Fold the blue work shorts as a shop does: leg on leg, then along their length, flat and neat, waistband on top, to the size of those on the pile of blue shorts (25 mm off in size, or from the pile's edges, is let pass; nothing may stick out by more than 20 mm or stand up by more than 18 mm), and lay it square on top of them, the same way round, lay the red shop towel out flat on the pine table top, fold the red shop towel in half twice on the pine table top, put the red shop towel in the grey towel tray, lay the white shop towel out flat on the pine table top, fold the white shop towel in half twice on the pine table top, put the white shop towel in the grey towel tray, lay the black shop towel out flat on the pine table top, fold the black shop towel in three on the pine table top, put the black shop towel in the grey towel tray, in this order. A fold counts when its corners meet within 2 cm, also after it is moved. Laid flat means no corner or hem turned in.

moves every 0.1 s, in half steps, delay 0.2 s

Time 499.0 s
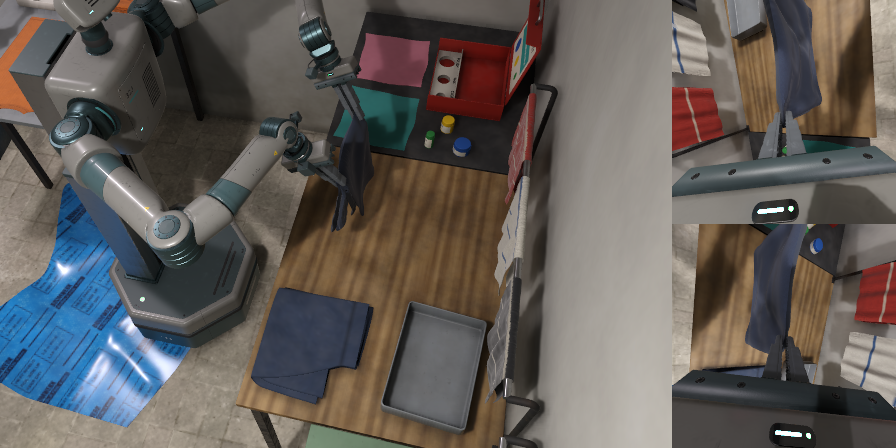C557 R505829494552585510585450482007e417779420 L517830550543585469416550519007e465771653

hold
hold
hold
hold
hold
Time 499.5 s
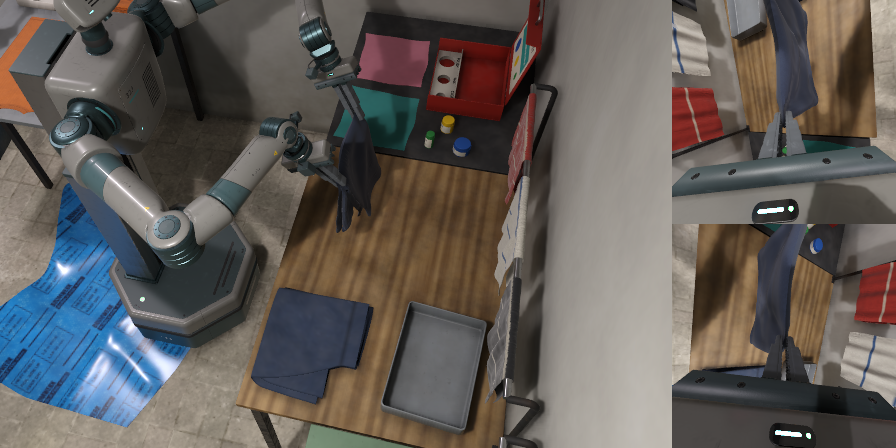C557 R505829494552585510585450482007e417780420 L517830550543585469416550519007e465771653

hold
hold
hold
hold
hold
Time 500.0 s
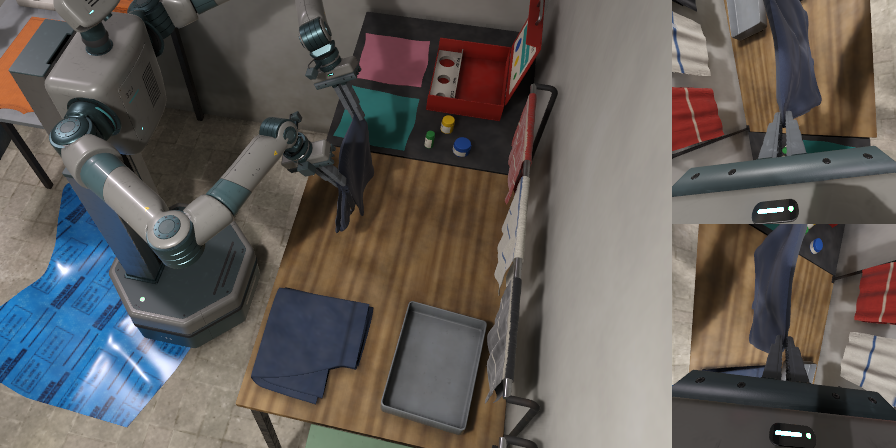C557 R505829494552585510585450482007e417780420 L517830550543585469416550519007e465771653

hold
hold
hold
hold
hold
